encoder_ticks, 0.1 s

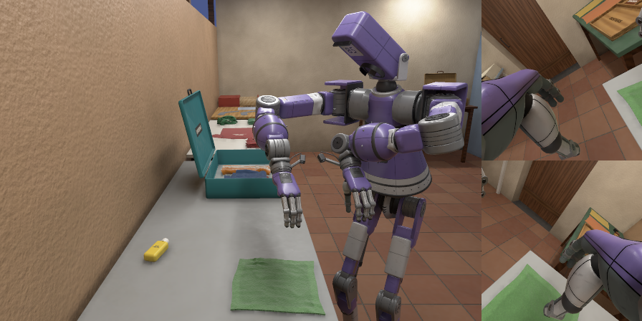R joints 107 34 -107 87 89 -28 3, 565 -27 225, 7 11 -99, 61 78 12, 71, tips 15 4 125, 21 90 125, 4 89 125, -13 90 122. L joints 105 21 -107 119 59 -115 149, 413 92 228, 7 11 -99, -62 -78 -13, 71, tips 15 -4 124, 21 -90 125, 4 -90 125, -13 -90 122. Torso joints 494. Base. Camera 1333 543 683, -67 -69 -28, -71 70 -2
3262,2432,826,3043,3061,1729,2080,71,15,4,125,21,90,125,4,89,125,-13,90,122,3248,2283,829,3396,2714,744,3742,71,15,-4,124,21,-90,125,4,-90,125,-13,-90,122,494,0,0,2048

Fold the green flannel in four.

3215,2467,973,3089,2947,1635,2114,71,15,3,124,21,90,125,4,90,125,-13,90,122,3313,2280,817,3429,2741,741,3779,71,15,-4,124,21,-90,125,4,-91,125,-13,-90,122,468,0,0,2048
